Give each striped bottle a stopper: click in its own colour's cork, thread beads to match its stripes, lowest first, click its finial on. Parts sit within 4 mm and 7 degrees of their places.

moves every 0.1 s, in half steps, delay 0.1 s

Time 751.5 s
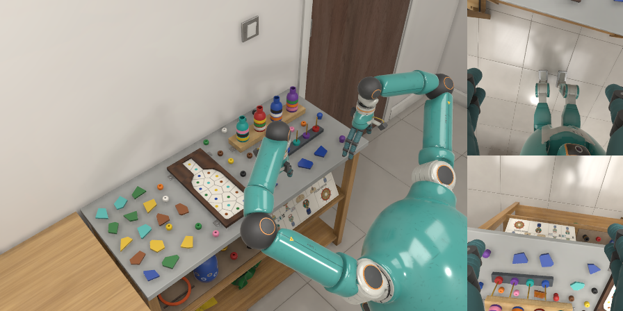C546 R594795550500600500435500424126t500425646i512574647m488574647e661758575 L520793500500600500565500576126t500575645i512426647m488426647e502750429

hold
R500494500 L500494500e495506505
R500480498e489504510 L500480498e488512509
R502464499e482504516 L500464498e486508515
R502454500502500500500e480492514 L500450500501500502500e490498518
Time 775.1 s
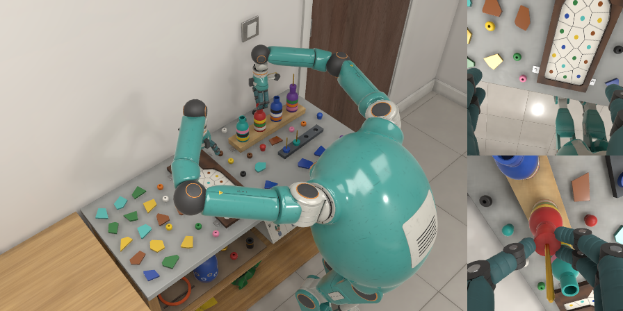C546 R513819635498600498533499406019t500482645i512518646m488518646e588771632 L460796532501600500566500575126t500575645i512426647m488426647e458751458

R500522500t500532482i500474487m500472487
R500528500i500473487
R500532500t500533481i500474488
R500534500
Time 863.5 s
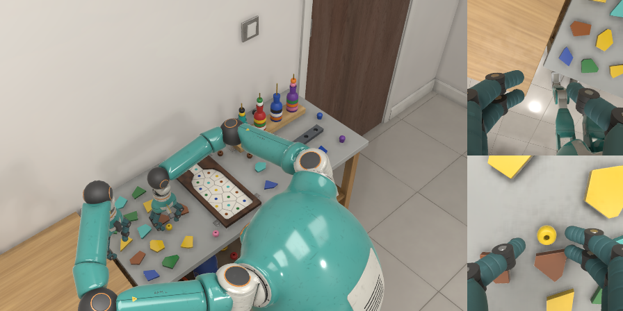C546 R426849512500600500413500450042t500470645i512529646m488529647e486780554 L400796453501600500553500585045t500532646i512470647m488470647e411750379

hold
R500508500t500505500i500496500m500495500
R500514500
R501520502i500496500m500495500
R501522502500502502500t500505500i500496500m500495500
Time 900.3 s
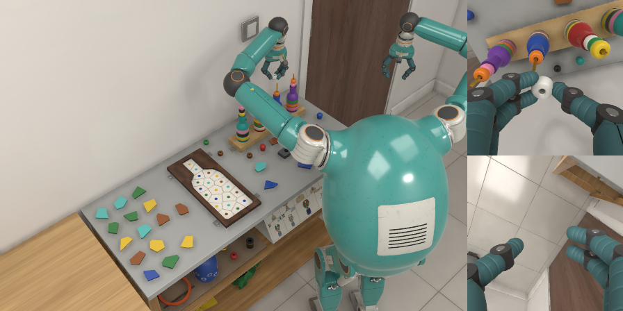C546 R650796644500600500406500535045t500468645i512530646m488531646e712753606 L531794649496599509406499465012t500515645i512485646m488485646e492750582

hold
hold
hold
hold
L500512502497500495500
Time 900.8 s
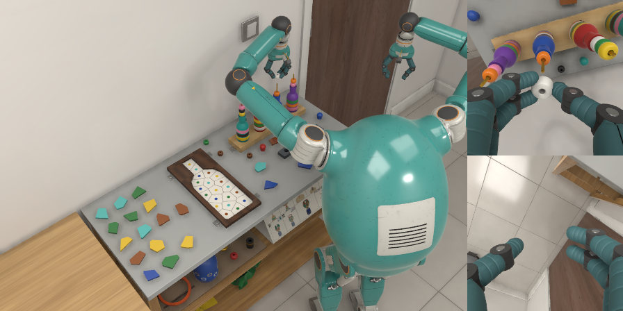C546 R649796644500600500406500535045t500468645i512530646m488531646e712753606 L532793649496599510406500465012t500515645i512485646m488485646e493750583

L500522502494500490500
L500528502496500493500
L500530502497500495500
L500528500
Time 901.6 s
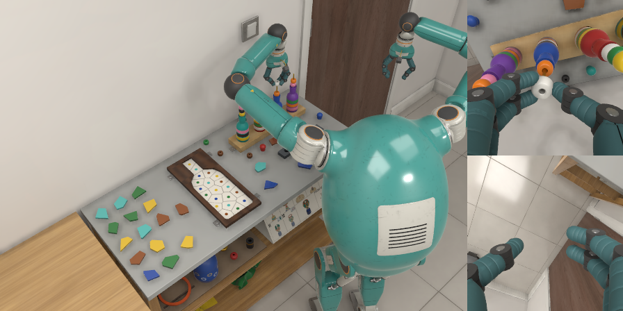C546 R650796644500600500406500535045t500468645i512530646m488531646e712753606 L532804650502600506406503465012t500515645i512485646m488485646e491756583

L500538500
L500522500
hold
hold
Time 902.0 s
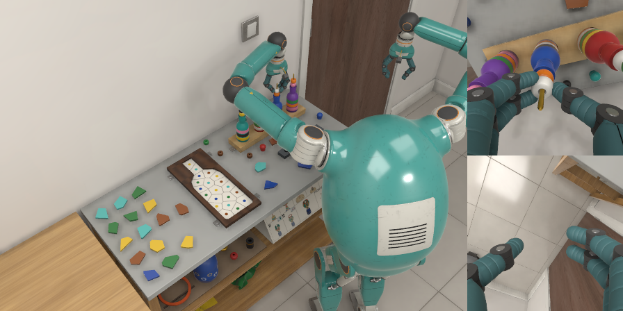C546 R649796644500600500406500535045t500468645i512530646m488531646e712753606 L532812650502600506406504465012t500515645i512485646m488485646e490759583

hold
Lt500492497i500506498m500508497
Lt500497499i500502499m500503499
Lt500501500i500499500m500499500
L500496500t500502500i500498500m500498500
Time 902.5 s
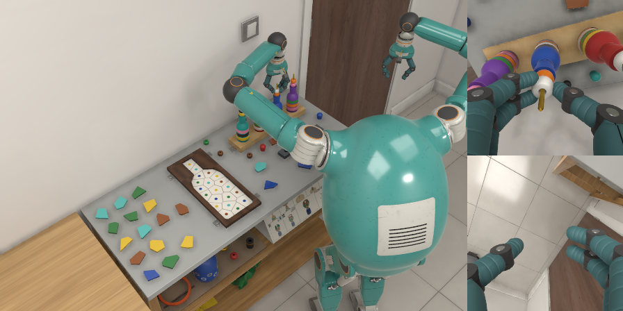C546 R649796644500600500406500535045t500468645i512530646m488531646e712753606 L532812650502600506406504465014t500516645i512484646m488484646e490759583

L500478500t500503500i500497500m500497500
L500456502t500504500i500496500m500496500
L495430503t500512500i500488500m500488500
L484418507500496502500
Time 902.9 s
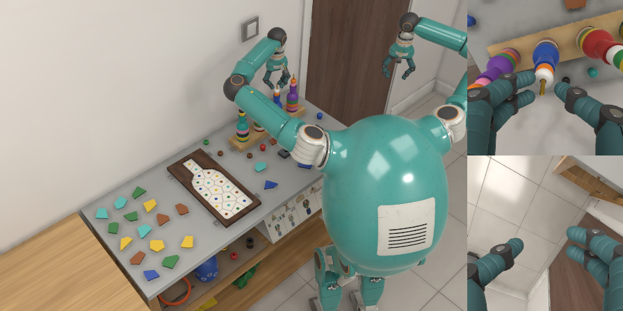C546 R649796644500600500406500535045t500468645i512530646m488531646e712753606 L531805650502600506406504465021t500520645i512481646m488481646e491757583

L458444521503488505500m500492500
L432486536504480507500t500504500
L430532537503478507500
L444566530503484505500
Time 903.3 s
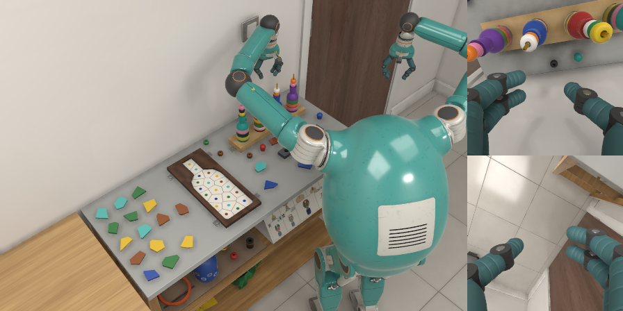C546 R650796644500600500406500535045t500468645i512530646m488531646e712753606 L521796655497600508411501455041t500530645i512471647m488471647e492753583

L469588518503490503500
L488596507e488532497
L497600505
L494600509
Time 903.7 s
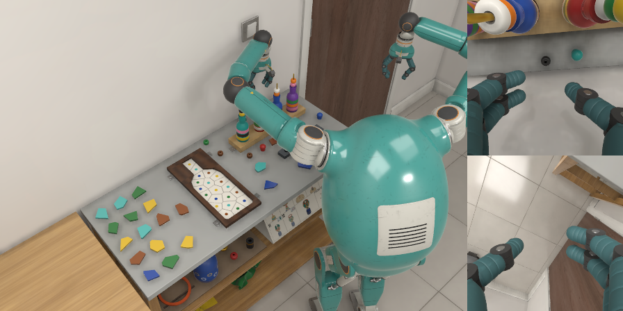C546 R650796644500600500406500535045t500468645i512530646m488531646e712753606 L515818659495599509414500449042t500530645i512471647m488471647e490761584

L485596519
L479584528
L485566519
L494548507
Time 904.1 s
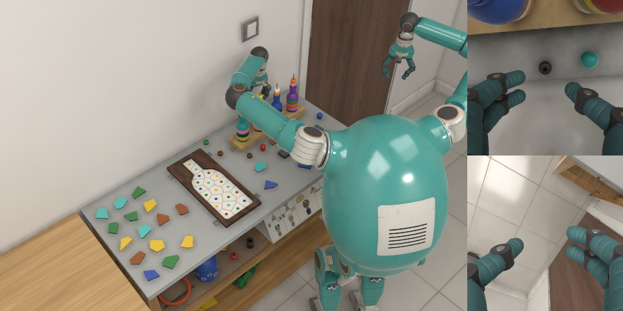C546 R649796644500600500406500535045t500468645i512530646m488531646e712753606 L511837663495600509414500450042t500530645i512471647m488471647e492771586

L498524500
L500508500
L500500500
hold
hold
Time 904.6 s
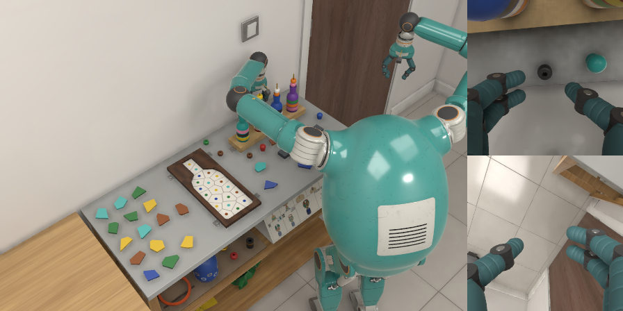C546 R650796644500600500406500535045t500468645i512530646m488531646e712753606 L511840663495599509414501450042t500530645i512471647m488471647e492772587

hold
L492516506500500502500
L487534513
L491542512
L497538505
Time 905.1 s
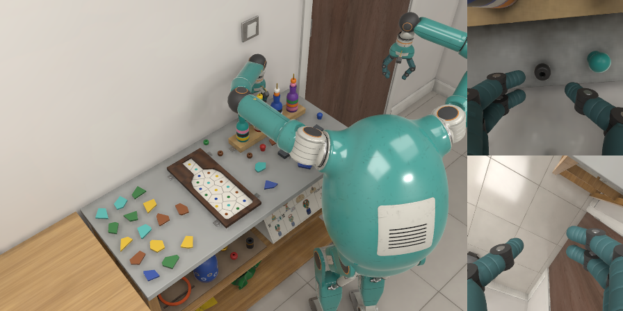C546 R649796644500600500406500535045t500468645i512530646m488531646e712753606 L509846665495599509414500450042t500530645i512471647m488471647e494775588

L500524500
L500508500
hold
hold
L500506500t500496500i500504500m500504500
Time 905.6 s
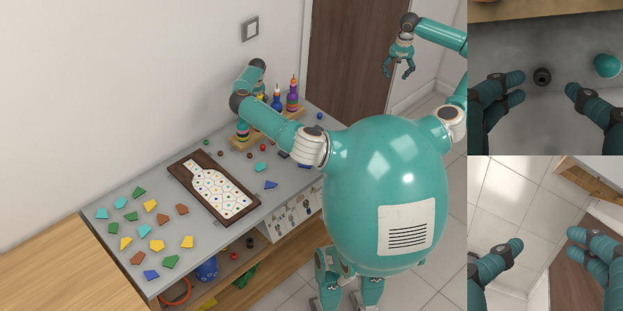C546 R649796644500600500406500535045t500468645i512530646m488531646e712753606 L509849665494599509414500450042t500530645i512471647m488471647e494777588

L500514500t500495500i500505500m500505500
L500520502t500495500m500505500
L501520502t500495500i500505500m500505500
L500520500t500495500i500505500m500505500
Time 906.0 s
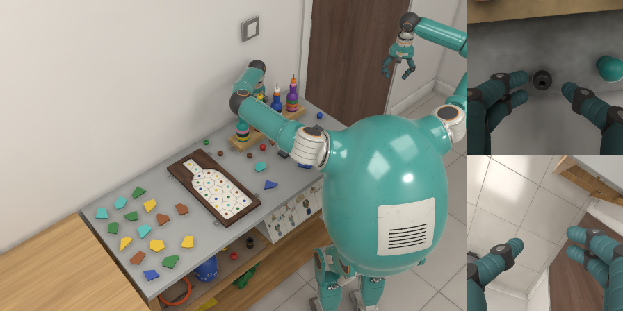C546 R649796644500600500406500535045t500468645i512530646m488531646e712753606 L509852666494599509414500450033t500526645i512475646m488475647e495778589

L500516500t500495500i500505500m500505500
L500510500t500495500i500505500m500505500
Lt500495500i500504500m500505500
Lt500495500i500504500m500505500
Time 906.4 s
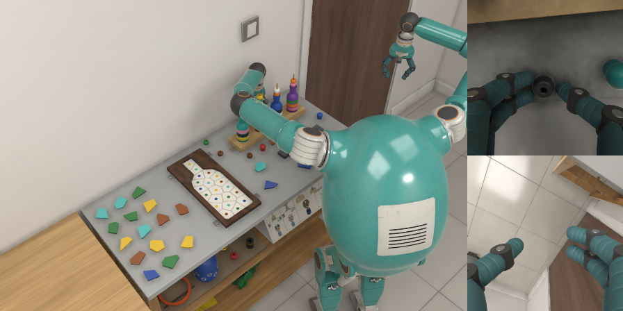C546 R650796644500600500406500535045t500468645i512530646m488531646e712753606 L509855666495599509414500450022t500520645i512480646m488481647e496780589

Lt500495500i500504500m500505500
Lt500498500i500504500m500505500
Lt500498499i500501499m500501499
L496502499t500493497i500505498m500505498
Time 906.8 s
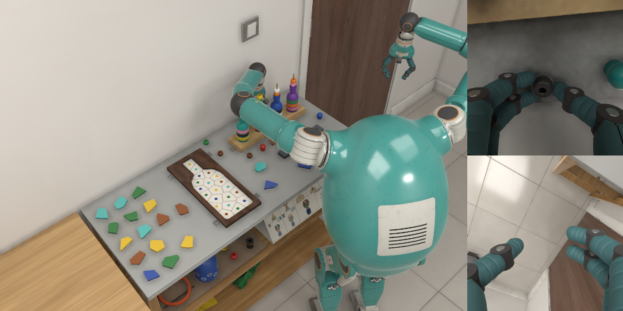C546 R650796644500600500406500535045t500468645i512530646m488531646e712753606 L510855666495599509414500450015t500516646i512482647m488485647e496780589

L497496497t500488495i500508497m500508496
L501476496t500487495i500509498m500510497
L506452493m500510496
L509426490i500509497
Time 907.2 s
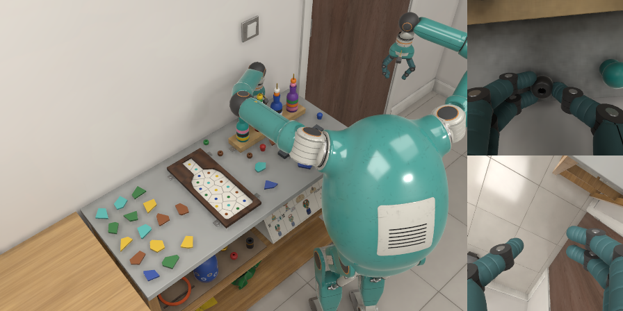C546 R649796644500600500406500535045t500468645i512530646m488531646e712753606 L510851665495599509414500450012t500514645i512483646m488486646e494777588

L511408488
L506400491
L503398497
L504398499
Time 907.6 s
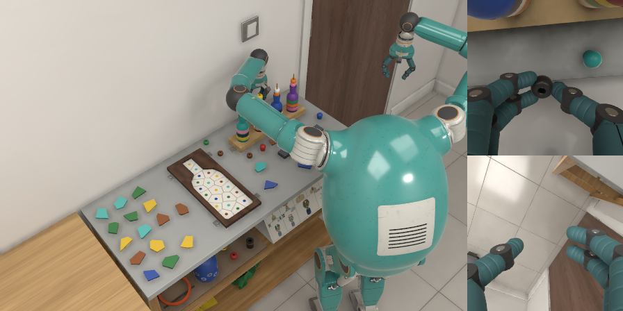C546 R650796644500600500406500535045t500468645i512530646m488531646e712753606 L511834663494599509414500450012t500514645i512484646m488486646e492770586

L507400496498502500500
L517402488498504500500
L532406479500508500500e502450490
L546418468500512500500
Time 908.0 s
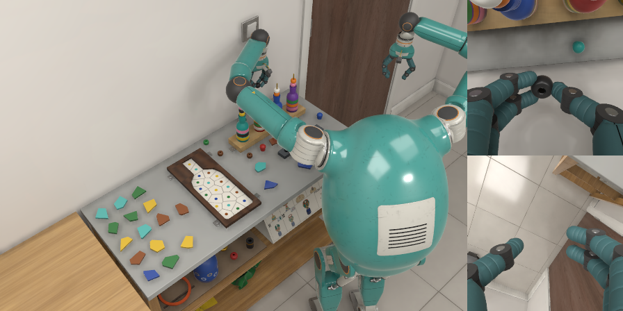C546 R649796644500600500406500535045t500468645i512530646m488531646e712753606 L514809661495599509413500452012t500514645i512484646m488486646e493757585

L557428460498514500500
L563436457498516500500
L561446459500514500500
L546478470500510500500
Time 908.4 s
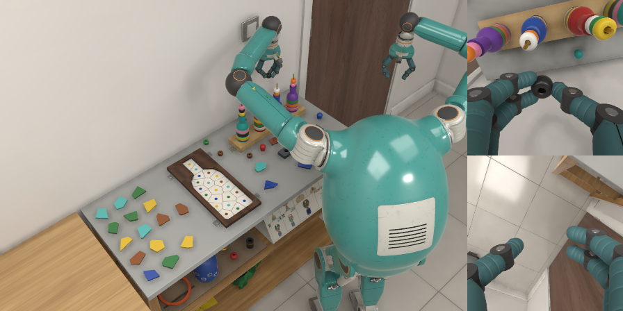C546 R649796644500600500406500535045t500468645i512530646m488531646e712753606 L525795654496599509408500460012t500514645i512484646m488486646e493751583

L526510484500506500500
L510516494
L500506498499500498500
hold
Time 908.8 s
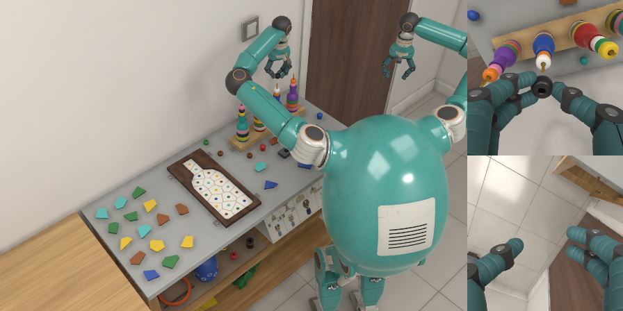C546 R649796644500600500406500535045t500468645i512530646m488531646e712753606 L532793649496599510406500465012t500514645i512484646m488486646e493750583

hold
L499514504497500497500
L499528504493502494500
L499532504493502496500
